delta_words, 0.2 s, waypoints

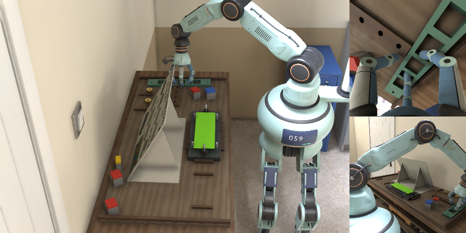R 1 1131 1960, -1 97 -25, 4 25 97, 54, tips 0 -30 145, 33 18 146, -33 18 146. Base. Camera 1165, -2 56 83, 100 3 0

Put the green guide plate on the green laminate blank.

R near 1 tipaway 0 close 51t500507497i482491493m517492492 B500500500
